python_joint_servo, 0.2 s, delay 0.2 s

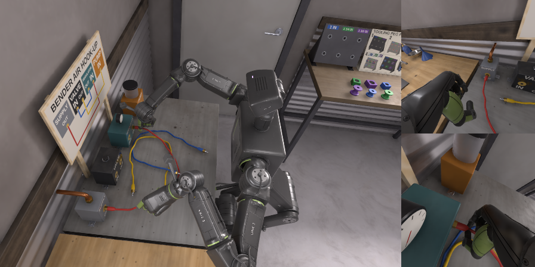R joints 109 16 -119 78 -84 88 -21, 556 -130 918, 21 22 -95, -13 -96 -25, 0, tips 17 37 106, 19 55 108, 7 45 62, -10 43 56, -22 42 51. L joints 95 80 -70 136 67 -91 105, 415 306 1053, 31 -31 -90, -71 -70 -1, 12, tips 17 -27 107, 17 -66 108, 6 -44 74, -10 -40 66, -22 -39 60. Torso joints 361. Base. Camera 277 686 1911, -2 -64 -76, -99 -7 9
right.servo_j([1.900, 0.274, -2.080, 1.368, -1.473, 1.544, -0.361])
right.gripper.move(0.000)
right.move_thumb(0.017, 0.037, 0.106)
right.move_index(0.019, 0.055, 0.108)
right.move_middle(0.007, 0.045, 0.062)
right.move_ring(-0.010, 0.043, 0.056)
right.move_little(-0.022, 0.042, 0.051)
left.servo_j([1.653, 1.394, -1.215, 2.368, 1.170, -1.585, 1.837])
left.gripper.move(0.012)
left.move_thumb(0.017, -0.027, 0.107)
left.move_index(0.017, -0.066, 0.108)
left.move_middle(0.006, -0.044, 0.074)
left.move_ring(-0.010, -0.040, 0.066)
left.move_little(-0.022, -0.039, 0.060)
torso.move(0.361)
base.move(0.000, 0.000, 0.000)

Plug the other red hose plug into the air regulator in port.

right.servo_j([1.899, 0.275, -2.078, 1.353, -1.479, 1.541, -0.371])
right.move_thumb(0.020, 0.055, 0.094)
right.move_index(0.023, 0.037, 0.095)
right.move_middle(0.007, 0.044, 0.065)
right.move_ring(-0.010, 0.042, 0.058)
right.move_little(-0.022, 0.041, 0.052)
left.servo_j([1.651, 1.390, -1.217, 2.364, 1.168, -1.585, 1.837])
left.gripper.move(0.013)
left.move_index(0.017, -0.066, 0.107)
left.move_ring(-0.010, -0.040, 0.065)
left.move_little(-0.021, -0.039, 0.059)
